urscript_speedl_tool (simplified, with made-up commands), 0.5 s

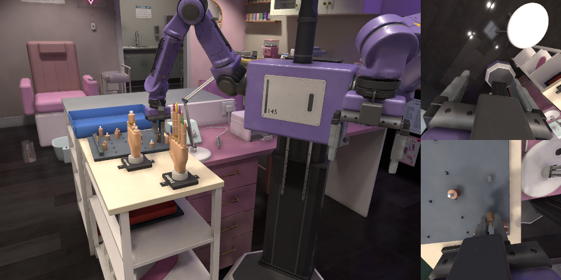R -205 431 1206, 1 100 0, 87 -1 49, 16. L 293 230 537, 0 100 0, -86 0 51, 94. Base. Camera 475, 1 35 94, 100 -2 0

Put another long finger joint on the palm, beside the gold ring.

right: speedl(in_tool([-0.001, -0.001, -0.053, 0.00, 0.00, 0.00]), a=5)
right: rq_move(255)
left: speedl(in_tool([0.000, 0.000, 0.000, 0.00, 0.00, 0.00]), a=5)
left: rq_move(0)
set_base([0.000, 0.000, 0.000])
